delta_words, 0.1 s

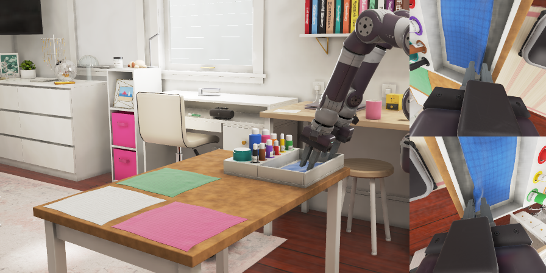R 425 409 1729, -26 95 19, -76 -33 57, 16. L 326 409 1597, -28 94 21, 75 35 -56, 16. Base. Camera 465, 0 19 98, 100 2 0

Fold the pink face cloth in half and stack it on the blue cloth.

R right 3 up 11 near 3 tipnear 1 tipright 1 L right 3 up 12 near 2 tipnear 1 tipright 1 B500500500
